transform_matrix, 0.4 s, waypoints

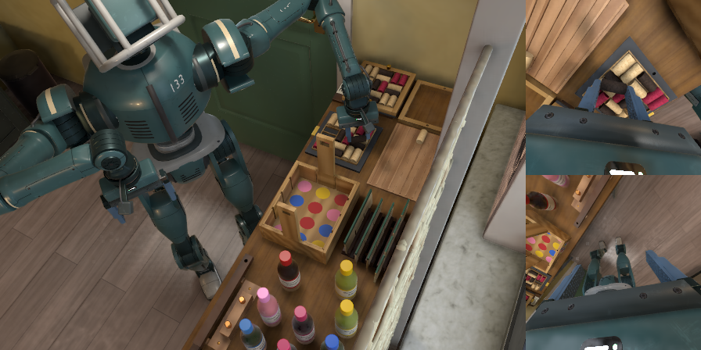R 333 -115 352, 0 0 -100, 0 -100 0, 110. L 220 499 75, 3 5 -100, -38 -92 -6, 44. Base. Camera 968 6 1221, -55 13 -82, 42 90 -13
right matrix: 1.000 0.000 0.000 0.333 0.000 -1.000 0.000 -0.115 0.000 0.000 -1.000 0.352; gripper: 0.110
left matrix: 0.926 -0.376 0.032 0.220 -0.377 -0.925 0.051 0.499 0.011 -0.059 -0.998 0.075; gripper: 0.044
base: 0.000 0.000 0.000

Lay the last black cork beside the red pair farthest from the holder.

right matrix: 1.000 -0.001 0.001 0.333 -0.001 -1.000 0.001 -0.115 0.001 -0.001 -1.000 0.352
left matrix: 0.770 -0.636 0.044 0.166 -0.638 -0.768 0.060 0.466 -0.005 -0.074 -0.997 0.075; gripper: 0.038
